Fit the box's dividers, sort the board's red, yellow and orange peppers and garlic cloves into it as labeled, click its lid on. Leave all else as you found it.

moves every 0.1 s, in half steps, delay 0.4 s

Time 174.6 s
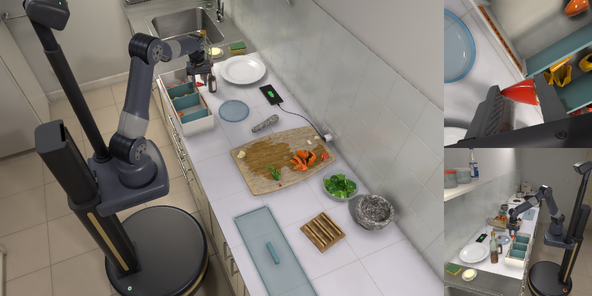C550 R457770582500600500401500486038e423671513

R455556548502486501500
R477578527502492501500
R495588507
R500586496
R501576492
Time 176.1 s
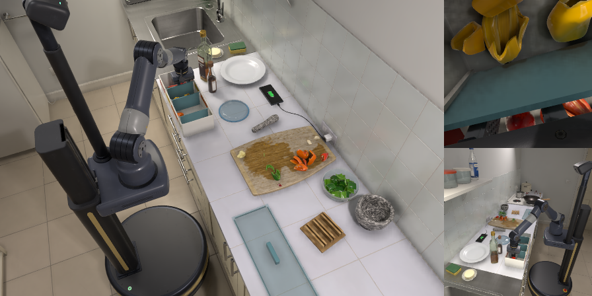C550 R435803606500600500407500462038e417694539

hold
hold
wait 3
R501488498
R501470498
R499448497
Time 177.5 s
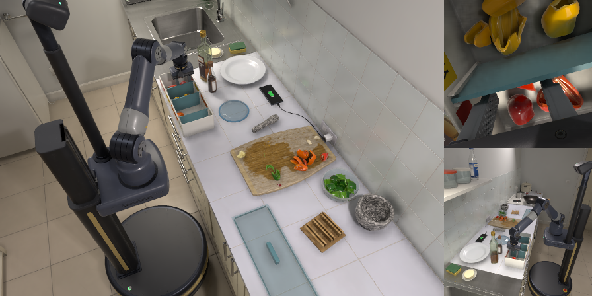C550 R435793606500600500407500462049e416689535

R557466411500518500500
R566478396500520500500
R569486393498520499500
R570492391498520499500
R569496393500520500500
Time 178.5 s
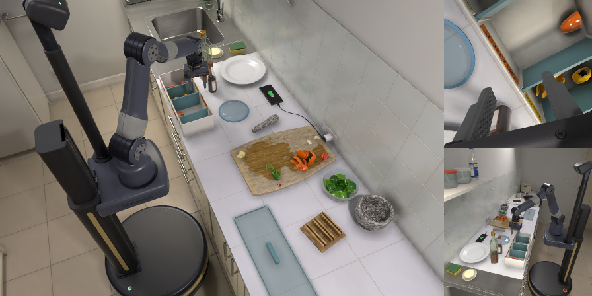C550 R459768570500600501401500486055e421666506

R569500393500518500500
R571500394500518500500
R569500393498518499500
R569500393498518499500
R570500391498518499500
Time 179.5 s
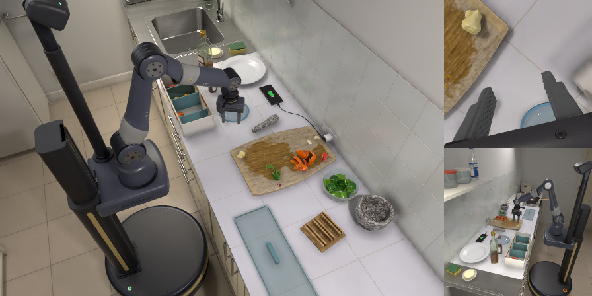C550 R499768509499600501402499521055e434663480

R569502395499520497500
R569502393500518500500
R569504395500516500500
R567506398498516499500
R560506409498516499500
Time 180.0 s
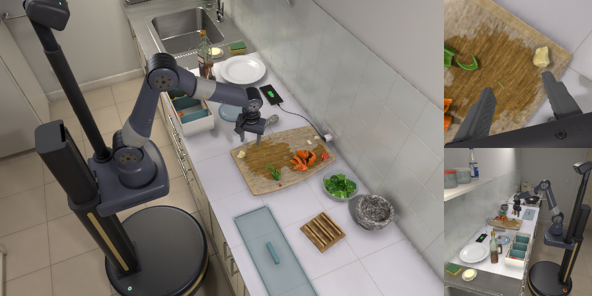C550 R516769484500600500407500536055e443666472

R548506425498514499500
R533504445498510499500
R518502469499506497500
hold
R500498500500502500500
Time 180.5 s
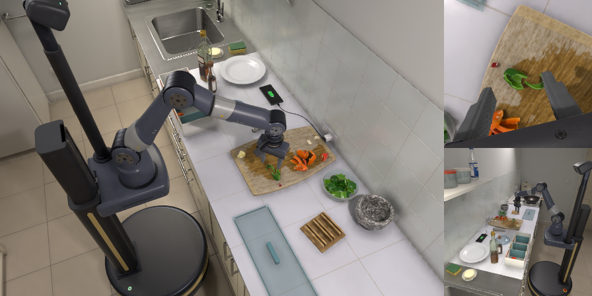C550 R534770456500600501414499550055e457676461

hold
R498500499500500500500
R498502499500490500496
R501508503500476500500
R504516506500454500500
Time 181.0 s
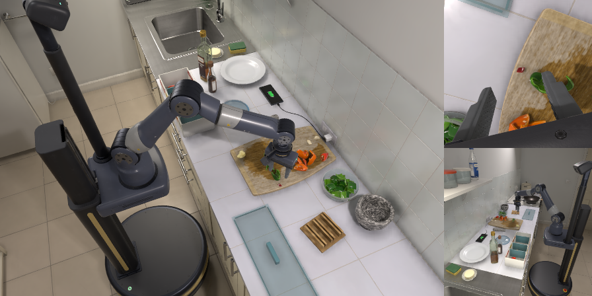C550 R539771448500600500416500555055e461680458

R505524509498434499496
R506528511498418499500
R506532511500412500496
R509534510500410500500
R509534510500408500496
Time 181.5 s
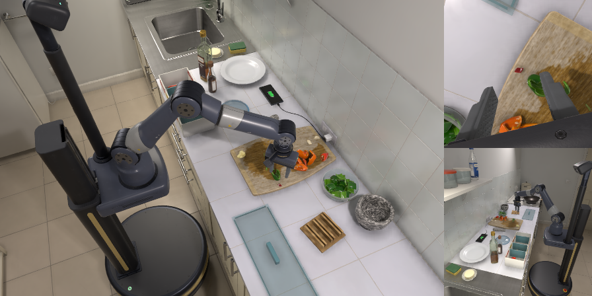C550 R540773449500600500408499539051e462681458

R505538509500418500500
R504542506501440498496
R502550505500462500500
R501554503498484499496
R499550502
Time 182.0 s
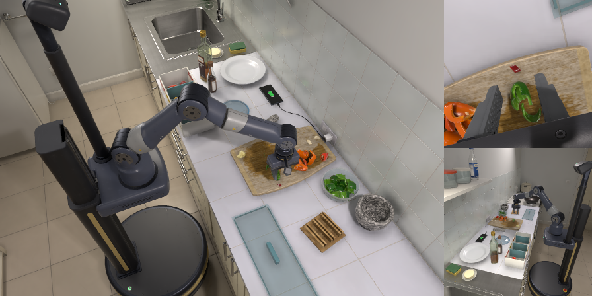C550 R542782452499600500409500459039e466685459

R498542499501500498496
R498530499
R498518499500500500496
R497510501
R498504499500500500497
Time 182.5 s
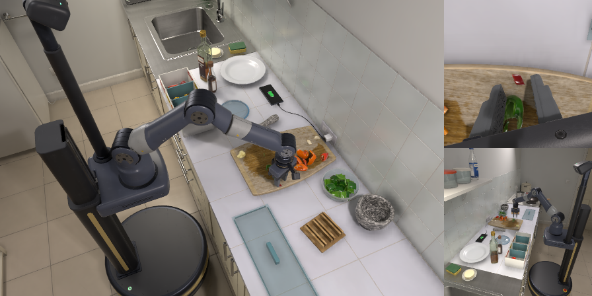C550 R543796453500600500425500434031e471691459

hold
hold
R500502500
R500500500501500498496
R499498502
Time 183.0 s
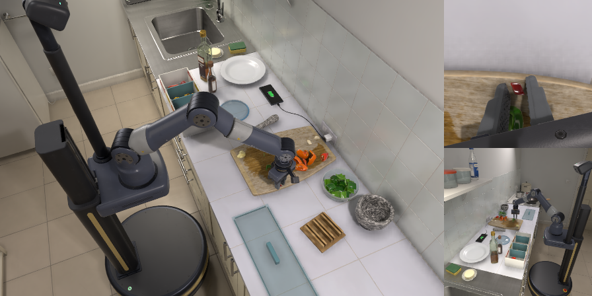C550 R543800453500600500426500433021e472694459

R499498502500502500496
hold
R498498499500500500497
hold
R498498499501500498497
hold
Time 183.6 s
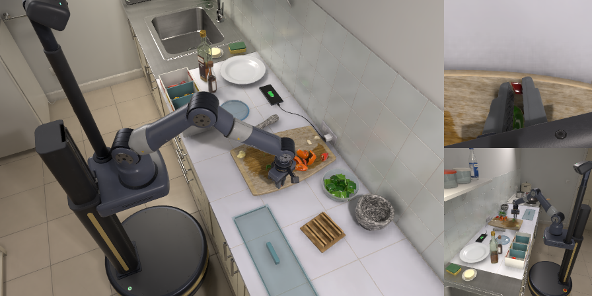C550 R543800453500600500425500434013e472694459

R498496499
R498482499
R496464498
R496446498
R497432501
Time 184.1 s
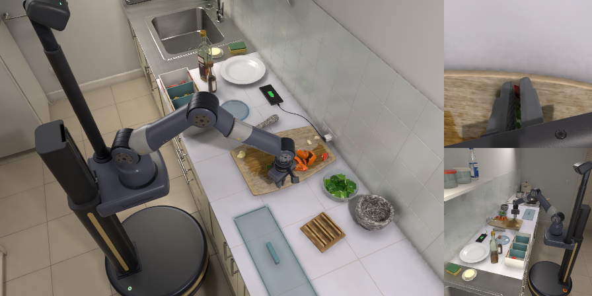C550 R543800453500600500425501434008e472693459

R497424501
R498420499
R498432499
R496454498
R498476499
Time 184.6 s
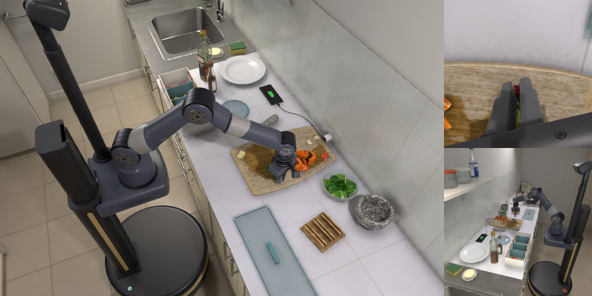C550 R543790453500600500425501434008e469688459

hold
hold
hold
R485498515500496500500
R468496532500492500500
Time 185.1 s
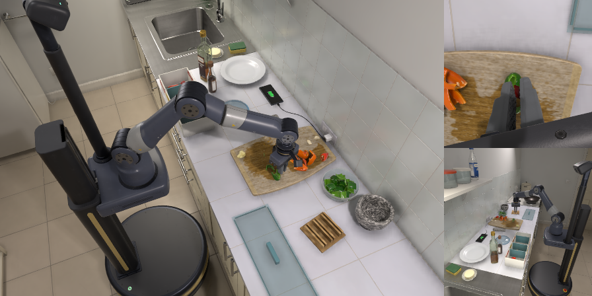C550 R543775453500600500425501434008e464683460

R450494554500486500500
R435494572500482500500
R424492587500482500500
R417492592500480500500
R414494595500478500500
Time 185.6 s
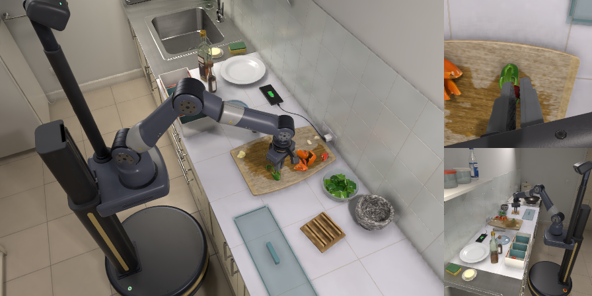C550 R539775458500600500428500431008e462681461

R414494595500478500500
R415492593499480502500
R417492594501478503500
R416494596502478501500
R417494594502478501500
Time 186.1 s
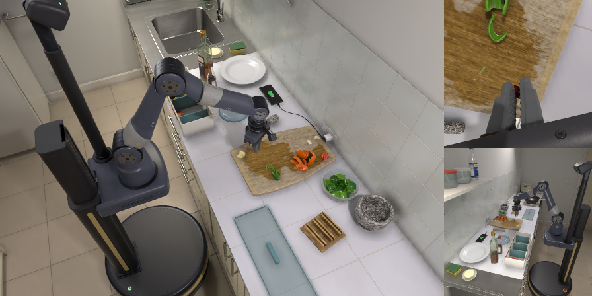C550 R518773482501600500443500418008e448669471

R414494595502478501500
R417494594502478501500
R417494594500478500500
R416494596499478502500
R417494594501478503500
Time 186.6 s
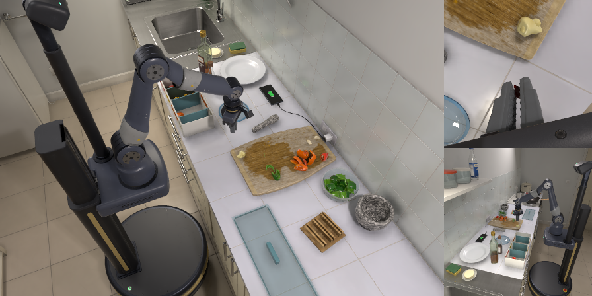C550 R495772508500600500461500408008e433662480

R416494596502478501500
R416492596502478501500
R418492597502478501500
R418494597502478501500
R418494595501478503500
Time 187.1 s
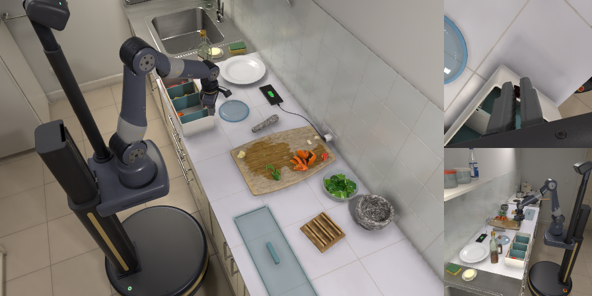C550 R470770537501600499482499402008e421660489

R418494595501478503500
R418494595502478501500
R418496595502478501500
R418498597502476501500
R418504595502476501500
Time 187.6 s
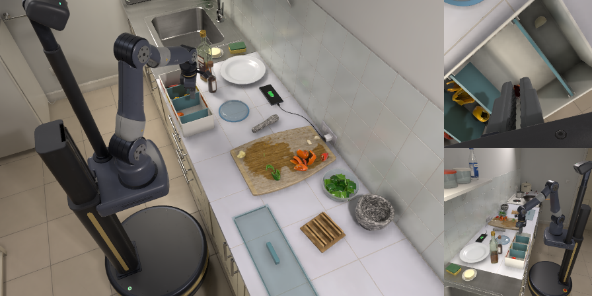C550 R450769560500600499501499400008e416661497

R419508593502476501500
R424516587499476502500
R430528578499476502500
R453552556502484501500
R475574531502492501500
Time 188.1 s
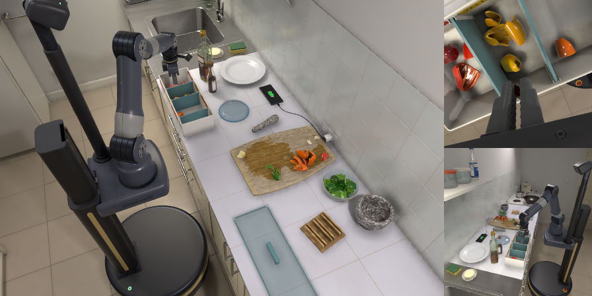C550 R427769586501600500523500403008e409667512

R491586511
R497588501
R499578497
R499564497
R499550497
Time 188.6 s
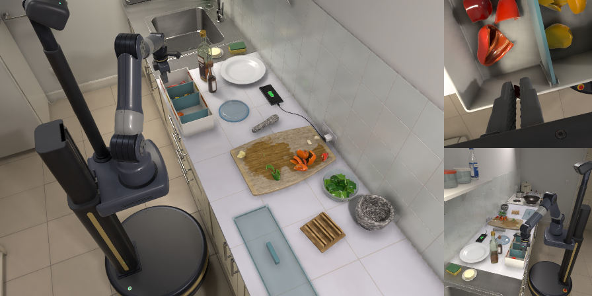C550 R414783602500600499537499407008e405679528

R499538497
R501522498
hold
hold
hold
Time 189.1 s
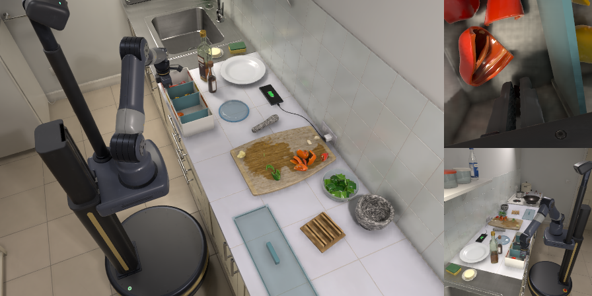C550 R413802602500600499537499407008e405688537

hold
hold
R502498496
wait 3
R499498497500500500511
hold
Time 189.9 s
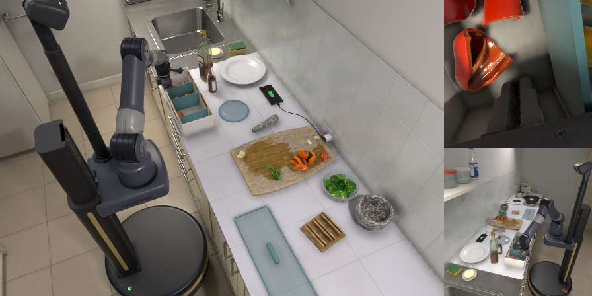C550 R414803602500600499537499407008e405689537

hold
hold
R501488498
R501468498
R501446498
R501428498
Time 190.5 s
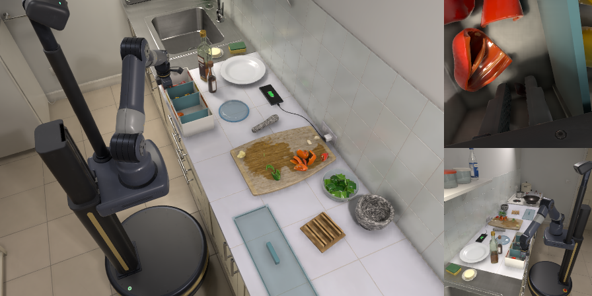C550 R413803601500600499537499407019e405689537

R502412496
R502400495
R516406483500516500540
R537428466500546500540
R562452449500576500540
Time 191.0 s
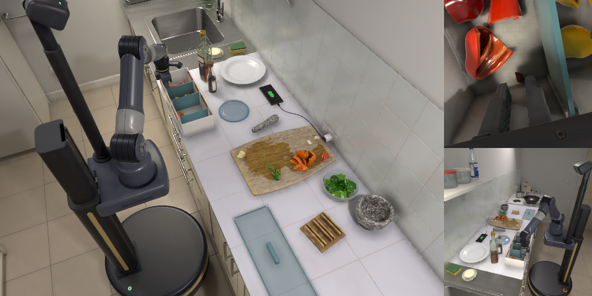C550 R414793602500600500537500407019e405683533

R583470432500596500540
R597478420500606500540
R600486417500606500540
R603492416500604500540
R600494417500598500500
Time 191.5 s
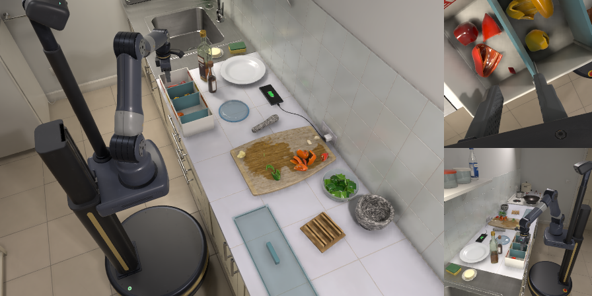C550 R424771594500600500496500400047e409671518

R603496416500598500500
R604500415500598500500
R603500416500596500500
R604500415500598500500
R603500416500594500500
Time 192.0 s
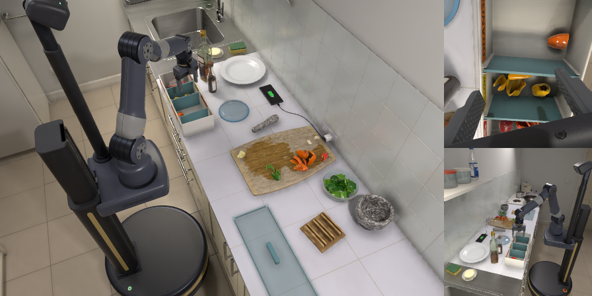C550 R448768574500600500421500439087e416666507

R600500417498592499500
R603500416498594499500
R602500418500598500500
R604500415500600500500
R603500416498598499500
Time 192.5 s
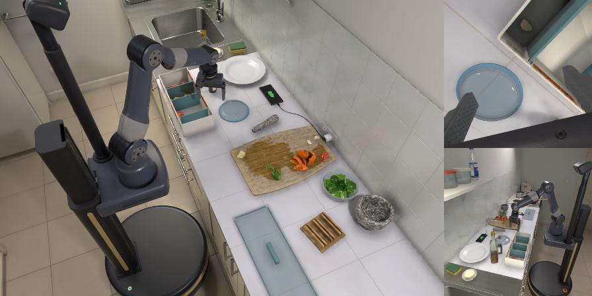C550 R476768552499600501403499525100e427665498

R602498418499596497500
R603498416501596498500
R601498416501596498500
R601500416500596500500
R600502417500596500500
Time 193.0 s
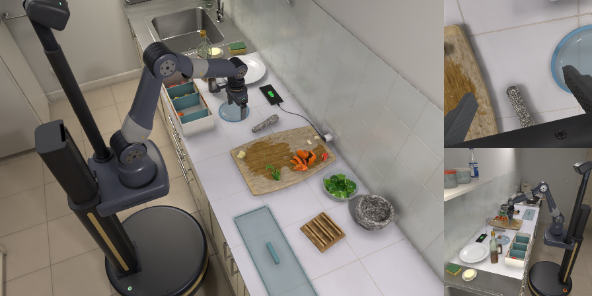C550 R504768529499600500461500592100e440668491

R602502418500596500500
R602502418499596497500
R599504419499594497500
R597506420501592498500
R589506428501590498500
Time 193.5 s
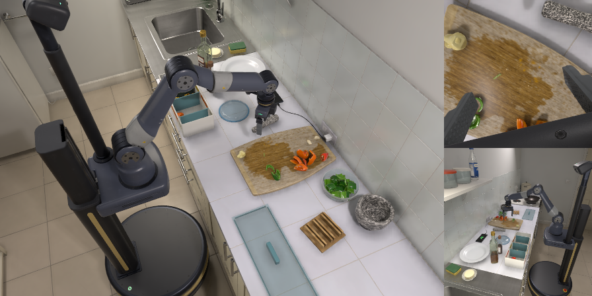C550 R532769507499600500549500587100e456678484

R572506442501576498500
R551504459501556498500
R528502477500532500500
R511498490
hold
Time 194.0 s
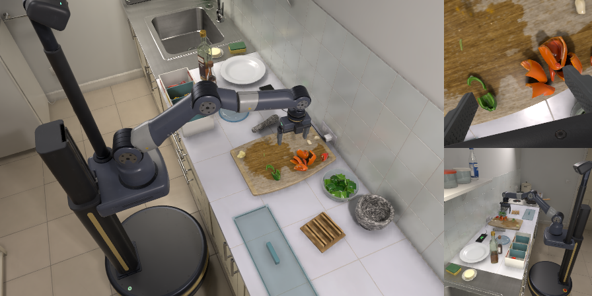C550 R559770486499600500598500518100e475699475

R497498501499500497500
hold
hold
R498498499
R500506496500502500496
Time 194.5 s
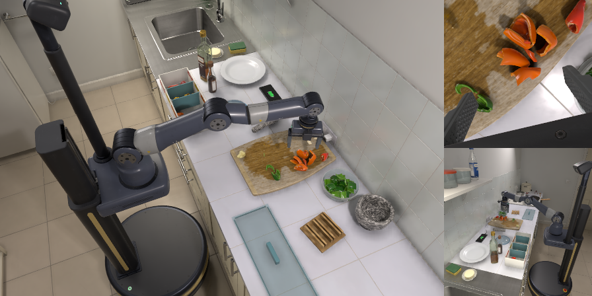C550 R566771479499600500600501490100e482712473

R501522487501508498500
R503544479499516497496
R504562471500524496496
R504572471500522496496
R503570479500512496496
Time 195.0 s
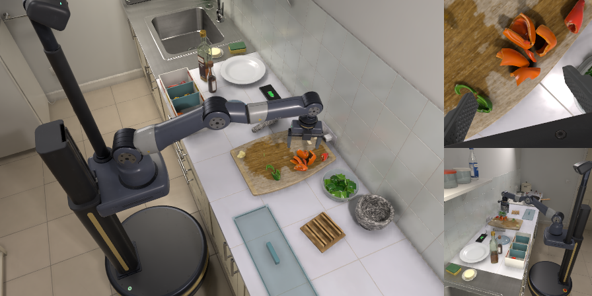C550 R567772479500600500599500489099e482711473

R501562492499504497496
R501550498500502500496
R501538498500500500496
R501532498500500500496
R498524499500500500496
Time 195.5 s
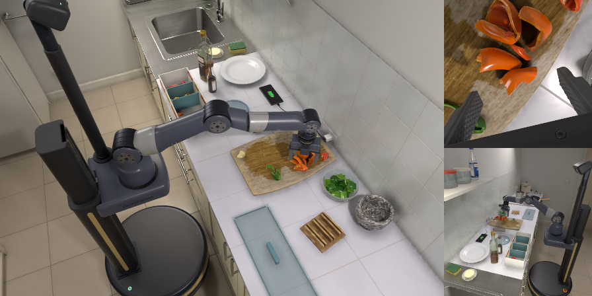C550 R568788473503600499596497474088e482713470

R499510502501500498496
R497500501501500498496
R498498499500500500496
R498498499500500500496
R498498499500500500496
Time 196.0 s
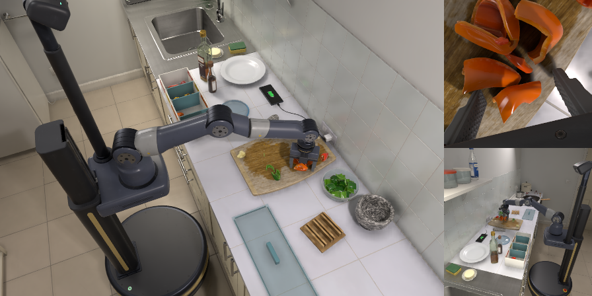C550 R568799473503600499596497473079e484718470

R498496499500500500496
R498498499500500500496
R498498499500500500496
R498498499500500500496
R498498499500500500496
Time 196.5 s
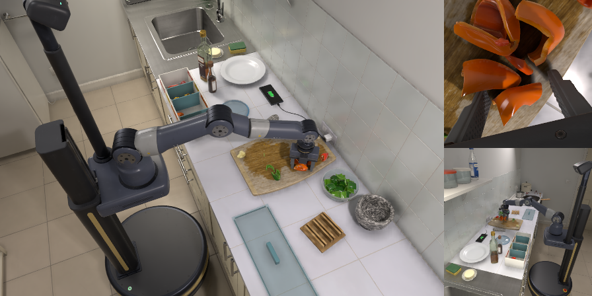C550 R568799473503600499596497473068e484718470

R497500501500500500496
R497500501500500500496
R497500501500500500496
hold
R498500499500500500496
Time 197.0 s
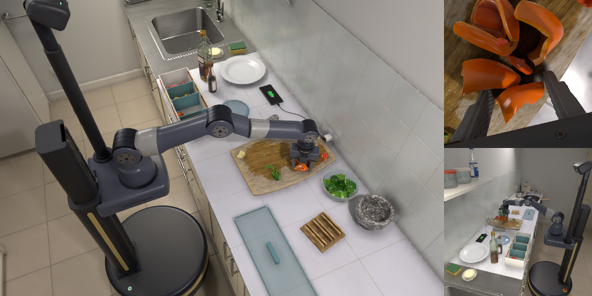C550 R568799473503600499596497473059e484718470

R498500499500500500506
R498500499500500500506
R498490499
R496474498500500500506
R496454500
R496440500
R496430500
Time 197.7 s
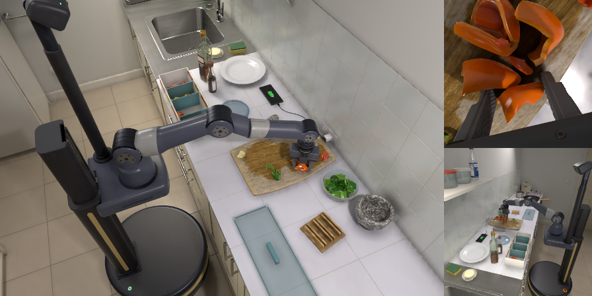C550 R568799473503600499596497473054e484719470

R496424500
R494430499
R496446500
R497466501
R498484499
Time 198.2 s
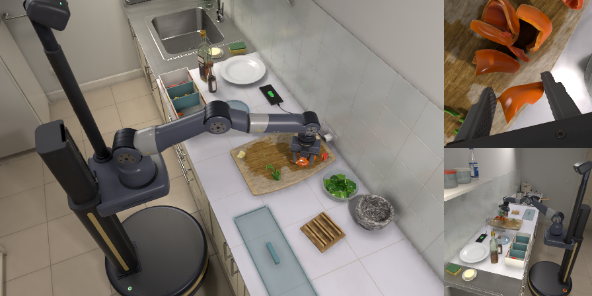C550 R568787473503600499596497473054e482713470

hold
hold
hold
hold
R497498501
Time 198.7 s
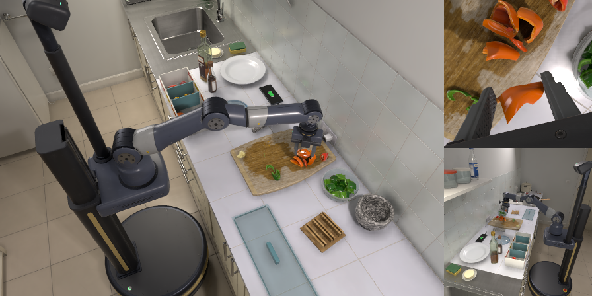C550 R568775473503600499596497473054e481709470

R495498502
hold
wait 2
R484498512500490500500
R464496528500480500500
R440492548498468499500
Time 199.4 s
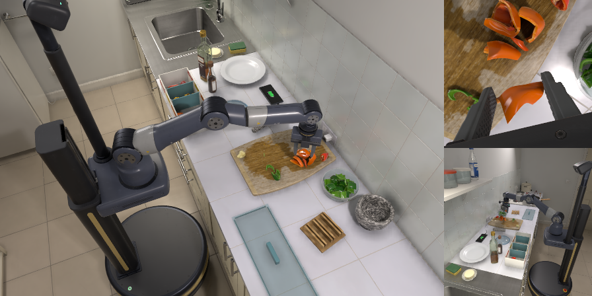C550 R567775473503600499596497473054e481709470

R422492562498456499500
R406492574499450502500
R399492580499450502500
R397492584499448502500
R397492584498446504500
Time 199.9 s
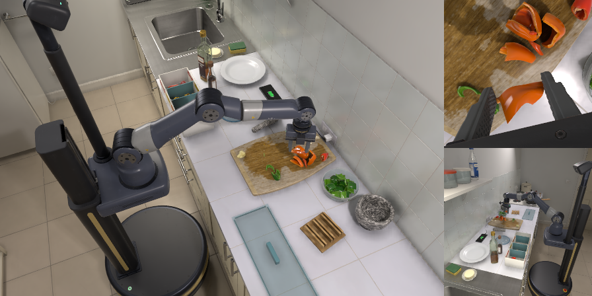C550 R558775481503600499600496491053e472693474

R398494582498444504500
R396494581499442502500
R396492581499444502500
R399492580499448502500
R399492584499448502500
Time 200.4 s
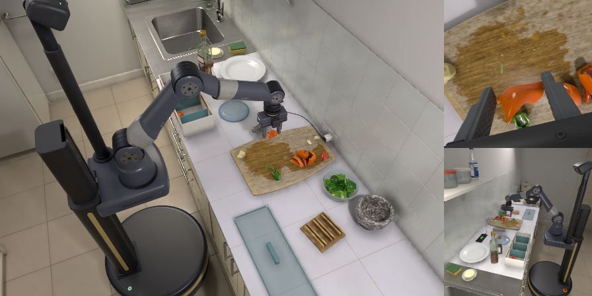C550 R532773503503600499592498540053e454676483

R400494583501446503500
R398494582501446503500
R399492580499446502500
R400492583499442502500
R401496581501442503500
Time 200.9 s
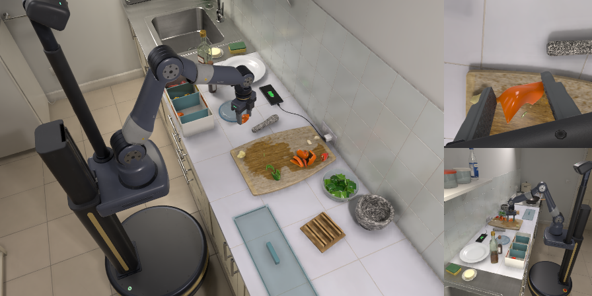C550 R504771526502600499560499580053e438667491

R398498582501442503500
R401502581499444502500
R407510577499444502500
R416522570501444503500
R440546552501458503500
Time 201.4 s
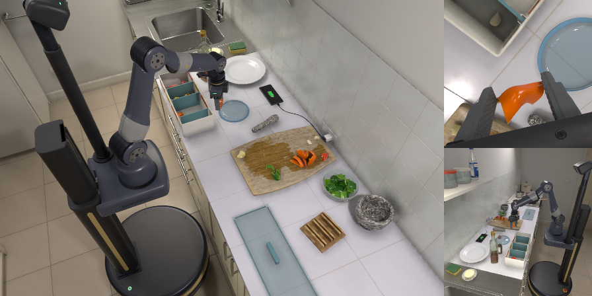C550 R477770549501600500510500599053e425664498

R465570530502476501500
R488586512502490501500
R499590502
R506580501
R506566501
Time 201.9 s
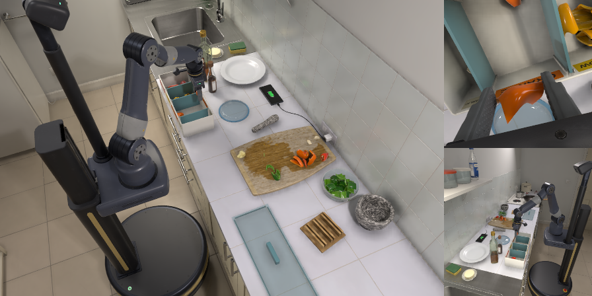C550 R456775566500600499467501594053e421667506

R504550500
R503538499
R503522499
hold
R498498499500500500506
